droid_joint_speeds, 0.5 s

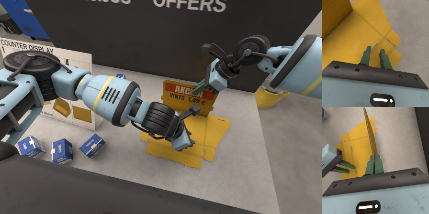R joints 117 30 -92 89 -75 61 -30, 562 -39 944, 5 51 -86, 100 -9 0, 2. L joints 111 23 -106 119 -128 50 43, 415 -45 843, 24 -50 -83, -91 -41 -2, 26. Torso joints 402. Base. Head 12 52. Camera 189 15 1299, 60 13 -79, 21 -98 0

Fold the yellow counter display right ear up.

[0.00, 0.00, 0.00, 0.00, 0.00, 0.00, 0.00, 1.00, 0.09, -0.16, -0.05, -0.02, 0.26, -0.12, -0.35, 1.00, -0.001, 0.000, 0.000, 0.000, 0.00, 0.00]
